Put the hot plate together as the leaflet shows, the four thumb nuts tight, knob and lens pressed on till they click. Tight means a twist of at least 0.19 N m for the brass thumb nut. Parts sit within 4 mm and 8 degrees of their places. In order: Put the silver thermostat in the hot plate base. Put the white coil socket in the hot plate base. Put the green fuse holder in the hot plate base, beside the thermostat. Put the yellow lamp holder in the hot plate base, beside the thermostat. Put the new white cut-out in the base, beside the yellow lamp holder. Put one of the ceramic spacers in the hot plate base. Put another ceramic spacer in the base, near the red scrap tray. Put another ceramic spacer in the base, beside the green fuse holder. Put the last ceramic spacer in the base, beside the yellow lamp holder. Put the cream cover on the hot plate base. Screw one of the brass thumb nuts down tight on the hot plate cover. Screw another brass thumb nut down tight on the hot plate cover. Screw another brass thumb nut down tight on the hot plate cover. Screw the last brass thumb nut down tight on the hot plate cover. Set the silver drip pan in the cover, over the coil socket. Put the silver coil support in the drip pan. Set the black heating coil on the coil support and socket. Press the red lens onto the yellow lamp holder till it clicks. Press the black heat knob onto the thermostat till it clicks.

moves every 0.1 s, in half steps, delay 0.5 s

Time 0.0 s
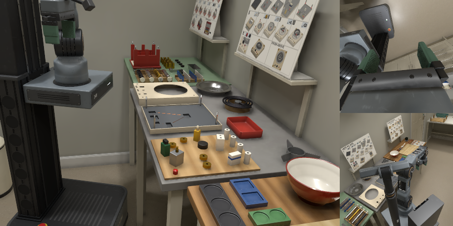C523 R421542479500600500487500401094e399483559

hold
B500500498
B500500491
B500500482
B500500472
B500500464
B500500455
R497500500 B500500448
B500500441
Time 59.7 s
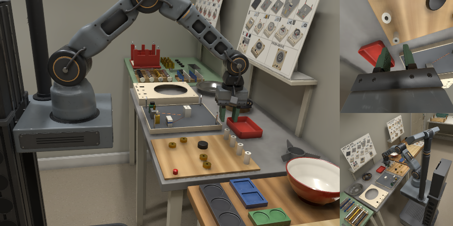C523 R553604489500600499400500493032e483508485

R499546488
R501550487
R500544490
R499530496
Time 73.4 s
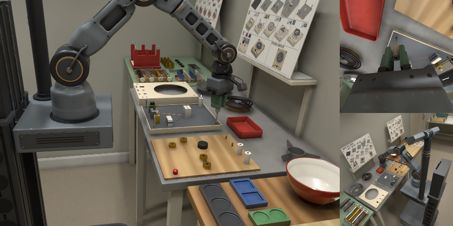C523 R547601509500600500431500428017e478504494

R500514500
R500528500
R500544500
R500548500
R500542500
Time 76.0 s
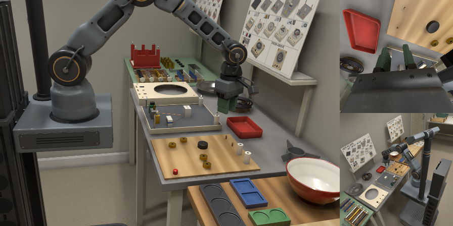C523 R551597488500600500429500429032e479504486

R506532474
R501530492
R500522497
hold
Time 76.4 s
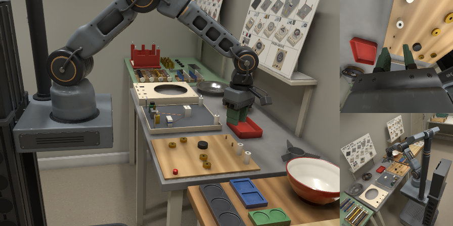C523 R556598468500600500428500431032e482507477

R498504501
hold
R500500500
hold
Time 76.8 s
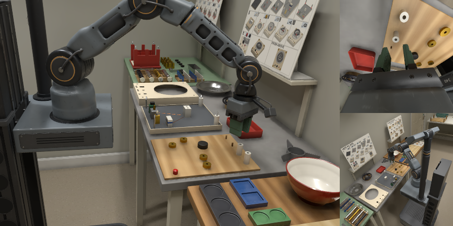C523 R557603463500600500428500431032e485511473

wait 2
R503514498
R507530493498500501500
R510546490
R510550490
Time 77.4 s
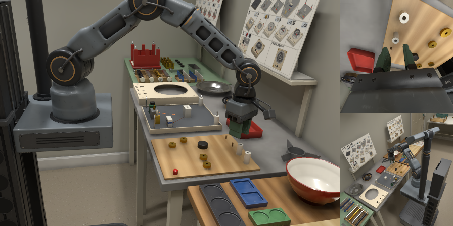C523 R557604463500600500428500431032e486512473

R505544494
R502530496
R500514500
hold
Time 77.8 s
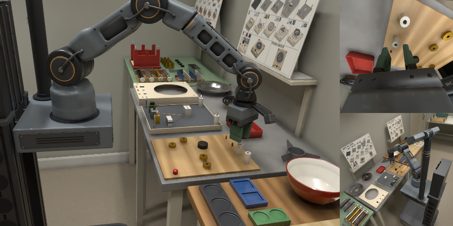C523 R558608462500600499428499431032e487514473

hold
R500500500500500500468
hold
hold
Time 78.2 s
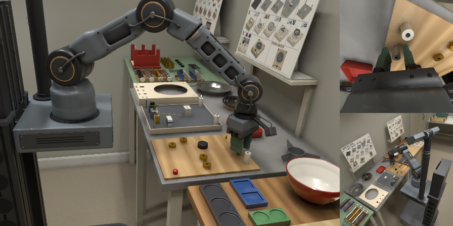C523 R559616461500600499428499431032e491519472

hold
hold
hold
hold
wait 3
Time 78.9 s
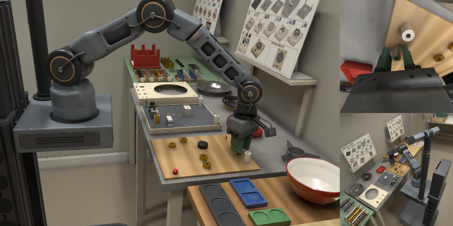C523 R559617461500600499428499431024e491519472

R500484500
R498464501
R495442503
R490428510500498500500
R472424529500490500500
R449430553501480502500
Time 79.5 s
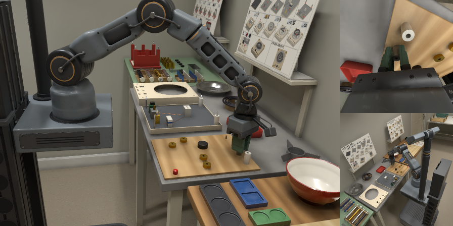C523 R559617461500600499428499431016e491519472

R431450568501472502500
R422472577500468500500
R418490582500468500500
R416496583501468502500
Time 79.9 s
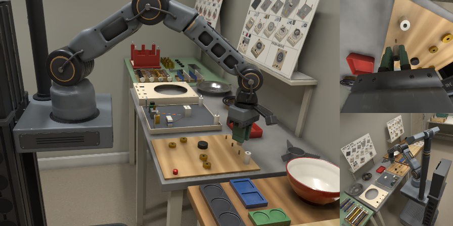C523 R558606462500600499428500430016e487513473

R415500581501466502500
R417500580501466502500
R416500583501468502500
R416500583501468502500
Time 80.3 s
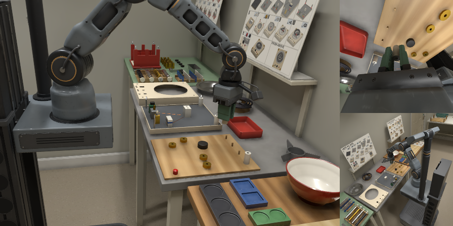C523 R545595475500600499442500419016e474500479

R416500583500466500500
R416500583500466500500
R416500583501466502500
R415500581501468502500
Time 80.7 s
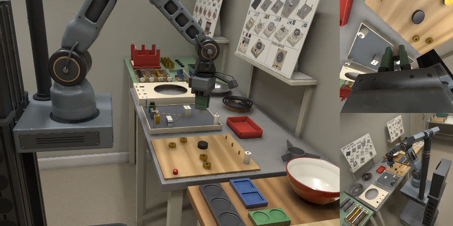C523 R527595492500600499463500407016e463492486

R415500581501468502500
R416500583501468502500
R420500581501470502500
R425502574501472502500
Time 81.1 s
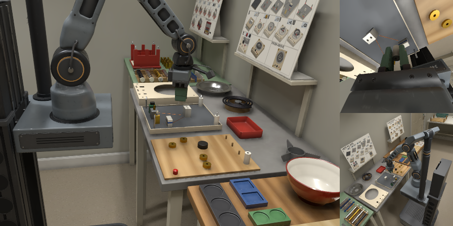C523 R510595509501600499486499401016e452488491

R439506560501482502500
R458512541501490502500
R478518520
R493520507
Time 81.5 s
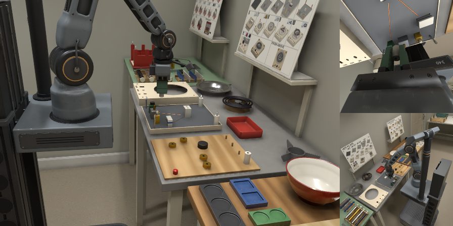C523 R493595526501600499510499400016e443485494

R498514501
hold
R500500500
hold
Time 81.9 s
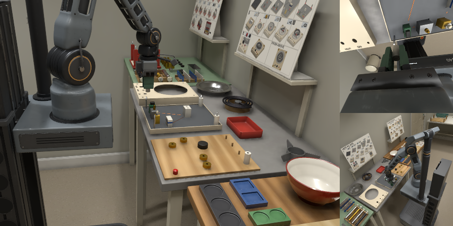C523 R480596538500600499524499403016e440485497

hold
R502506499
R502512499
R502514499
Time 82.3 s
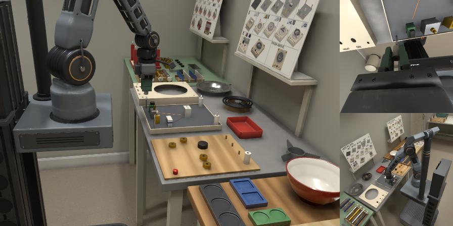C523 R479599539500600500524500403016e441486499

R500512500
R500510500
R500508500
R500506500
R500502500
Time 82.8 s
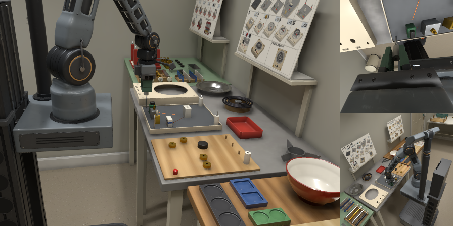C523 R479600539500600500524500403016e442486500

hold
hold
R500514500
R500530500
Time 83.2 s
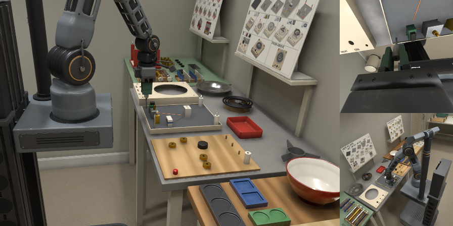C523 R479602539500600500524500403016e443487501

R500544500
R500548500
R499540498
R500528500502500499515
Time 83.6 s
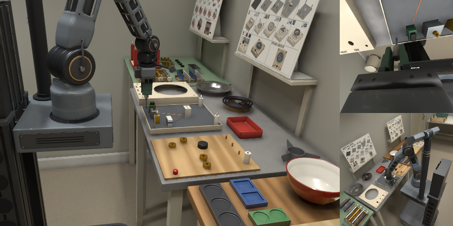C523 R479603539500600500524500403016e443487501

R500514500502500499510
R499504498500500500500
hold
R502502499
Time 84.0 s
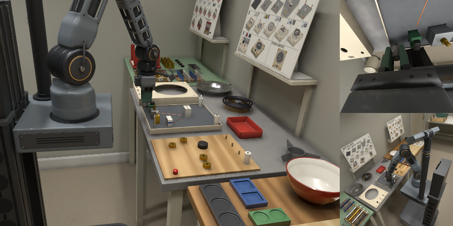C523 R479612539500600499524500403016e448490507

hold
hold
hold
R500466500
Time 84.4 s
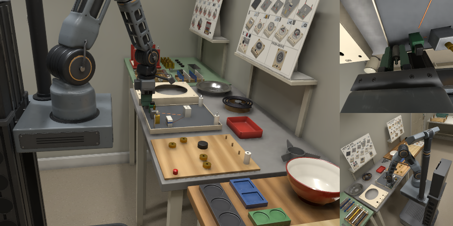C523 R479614539500600500524500403022e450492509

R500430500500500500505
R500406497
R509406491500502500500
R535436463500510500500
R562472432498518501500
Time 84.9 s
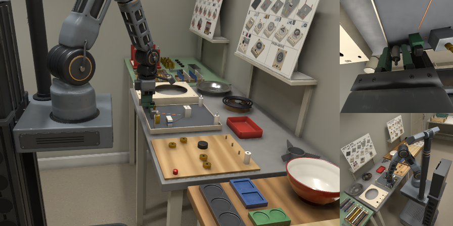C523 R479615539500600500524500403026e451492509

R578496416498524501500
R581500414500528500500
R579502411500532500500
R581502409497532500500
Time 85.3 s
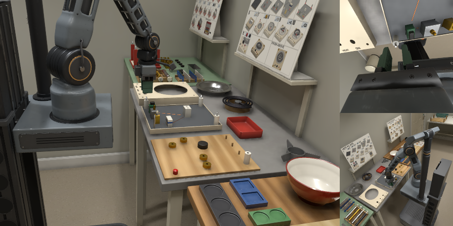C523 R480598538500600500524500403027e440486498

R581502409497532500500
R580502412499532498500
R579502411499532498500
R579502411497532500500
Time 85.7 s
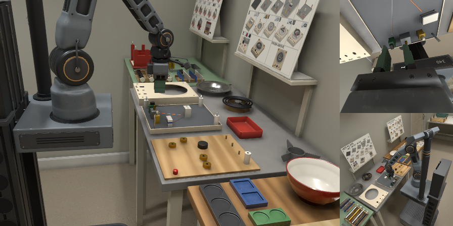C523 R494594523500600501508501400031e443485492

R580502412498532501500
R580502412500532500500
R579502411499532498500
R577502412499532498500
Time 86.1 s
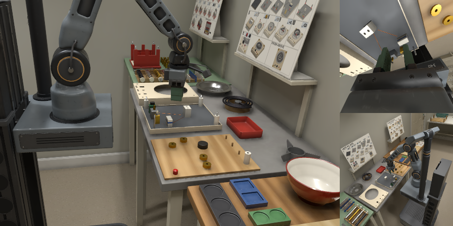C523 R511594505500600501485501401031e451487489

R578502413499532498500
R580502412500532500500
R579504411498532501500
R577504412497530500500
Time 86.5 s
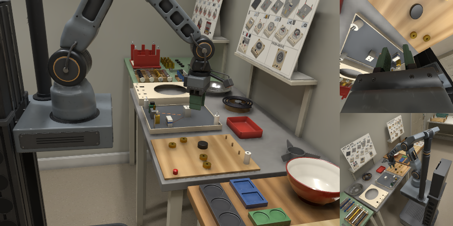C523 R527594487500600501463500407031e462492484

R571512421499524498500
R562522432499516498500
R536538458500508500500
R513548484
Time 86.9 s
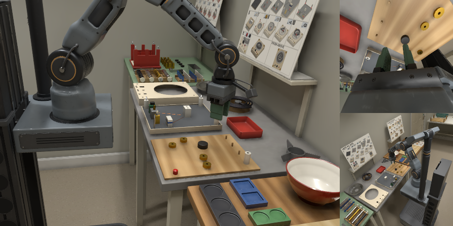C523 R543594469500600501442500418031e473499477

R502540499499502498500
R500526500
R500514500
hold
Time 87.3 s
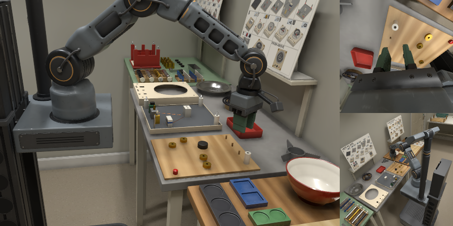C523 R558596452500600500429500429031e484511469

R500500500
hold
hold
hold
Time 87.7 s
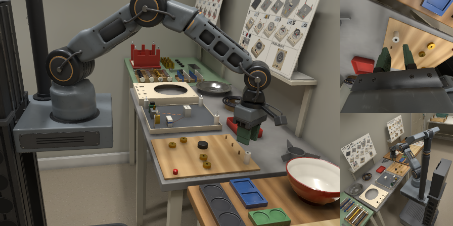C523 R560603450500600500428500431031e487515467

R502514496
R507530493
R509544489
R509550489500498500500
R505544494
R502530499
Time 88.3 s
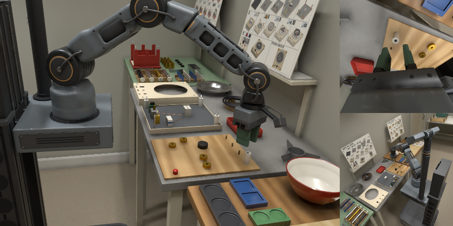C523 R560604450500600500428500431031e488516467

R500514500
hold
hold
R500500500500500500468
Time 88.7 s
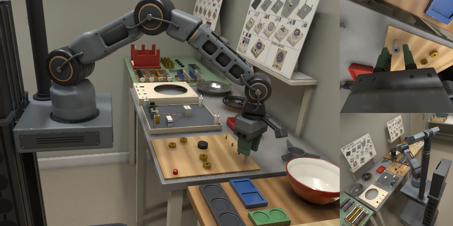C523 R562612448500600500428500430031e491521466

hold
hold
hold
hold
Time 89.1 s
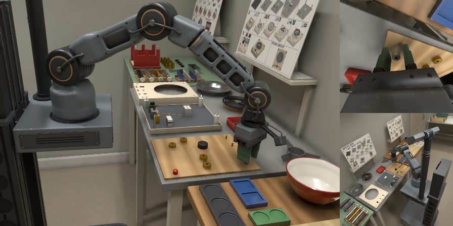C523 R562616448500600500428500430031e492523465

hold
hold
hold
R500482500
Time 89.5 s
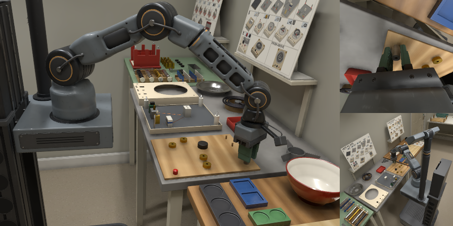C523 R562616448500600500428500430017e492523465

R500464500
R497442502
R489430508
R466424524500492500500
R440432540501484502500
R419452552500480503500
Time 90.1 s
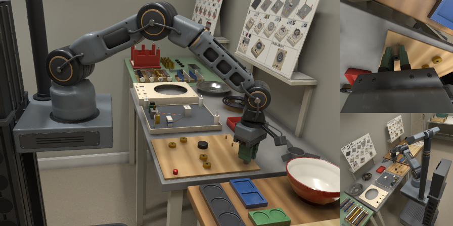C523 R562615448500600500428500430016e492523466

R409474559500480503500
R404488562500478500500
R403494560500478500500
R403498560501478502500
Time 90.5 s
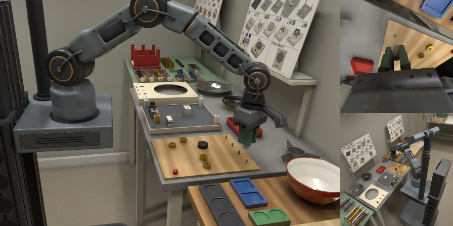C523 R559602450500600500430500429016e486513468

R404500562501478502500
R404500562501478502500
R403500563501478502500
R403500563501478502500
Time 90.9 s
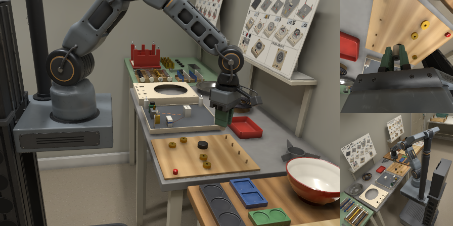C523 R541595462500600499441500419016e472498474

R404500562500478500500
R408500560500480500500
R413502556501482502500
R431506544501486502500
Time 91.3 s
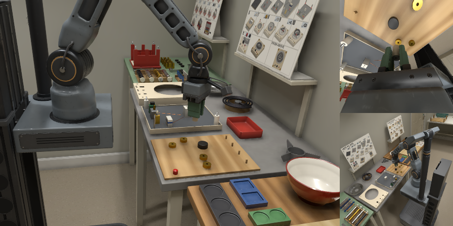C523 R520595475500600499455500411016e457490480

R452512529501492502500
R476518514
R492518506
R500512503
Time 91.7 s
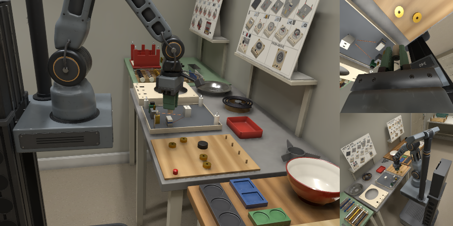C523 R500595488501600499469499405016e442484483

hold
hold
hold
hold
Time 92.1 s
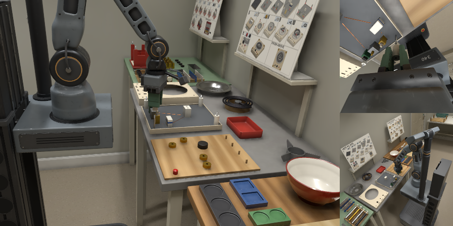C523 R490597494500600500475500403016e436483484

R500506500
R500512500499500498500
R500514500
R500512500
R500510500
R500510500
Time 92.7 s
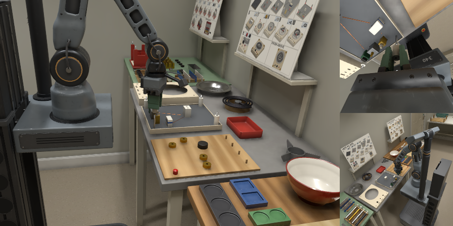C523 R489599495500600500475500403016e438484484

hold
hold
hold
R500514500
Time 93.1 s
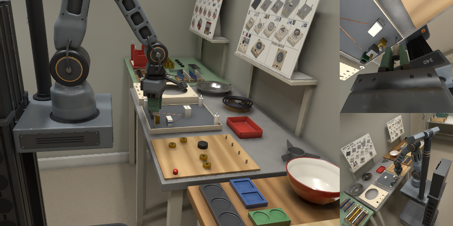C523 R490601495501600499475500403016e440484485

R500530500
R499544498
R499548498
R500540500
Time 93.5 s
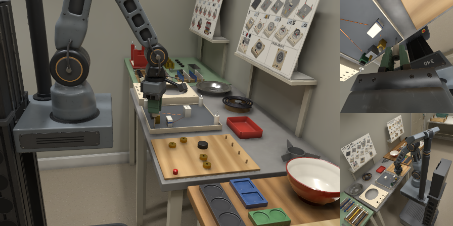C523 R489603495501600499475499403016e441484485

R500528500500500500515
R500514500500500500510
hold
hold
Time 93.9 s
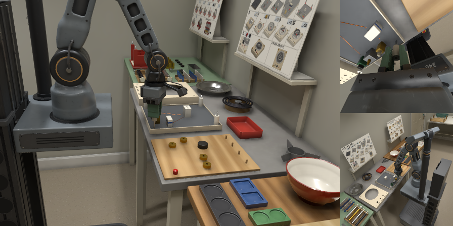C523 R489608495501600499475499403016e447486487

hold
hold
hold
hold
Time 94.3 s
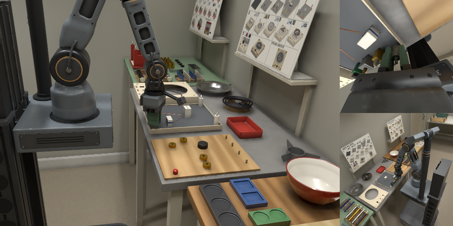C523 R489614495500600499475499403017e454488488

R500466500
R500434503500500500540
R497418519502492499540
R494426543500480500540
R488454574500460500540
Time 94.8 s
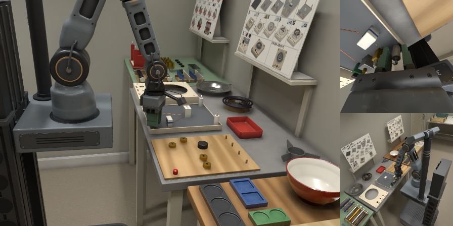C523 R489614495500600499475499403026e454488488

R483484597500440500540
R482500607500428503540
R481502609500424503540
R481500609501424502533
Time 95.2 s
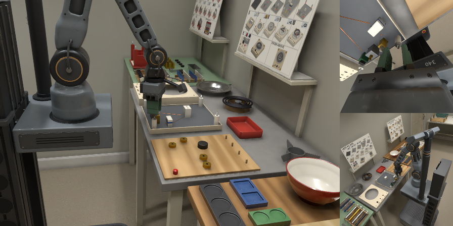C523 R489602497501600500479500402030e442485486

R481500609503424500500
R481502609501424502500
R481502609501424502500
R479502610501424502500
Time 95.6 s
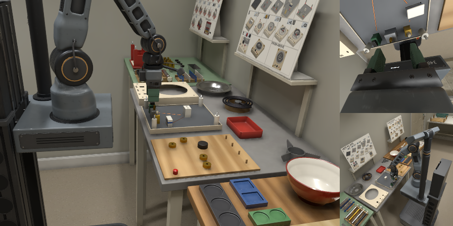C523 R486598517501600499522499402066e438484489

R480502607500424500500
R481502609500424500500
R481502609501424502500
R481504609501424502500
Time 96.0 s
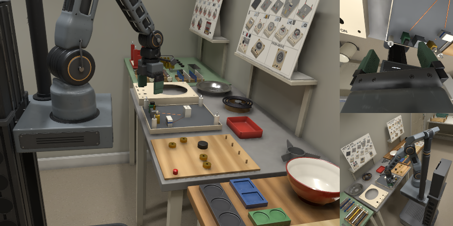C523 R482597539501600499570499428094e441486498

R480508607501428502500
R482526596500446500500
R486546578502466499500
R492556545503484500500
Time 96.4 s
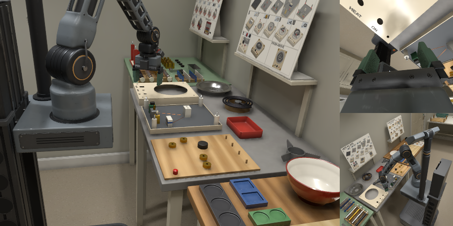C523 R479597562501600499597499475094e444490509

R496554515
R498542501
R500526500500500500500
R500512500
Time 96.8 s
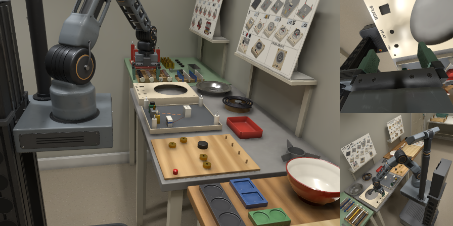C523 R475601583501600499598500519094e446497523

hold
hold
hold
hold
